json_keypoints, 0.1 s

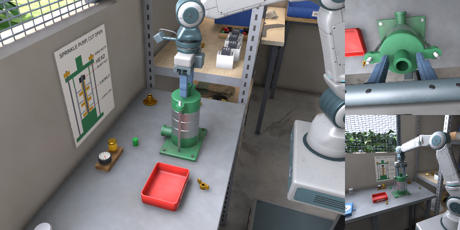R 524 183 207, 0 0 -100, 4 -100 0, 50. Base. Camera 303 912 629, 28 -78 -56, -94 -34 1
{"arm": {"points": [523.2, 183.5, 326.6, 522.4, 218.3, 206.5, 524.9, 148.4, 206.6]}, "base": [0.0, 0.0, 0.000]}

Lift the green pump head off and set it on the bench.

{"arm": {"points": [523.2, 183.6, 327.5, 523.2, 198.5, 207.4, 524.2, 168.5, 207.5]}}
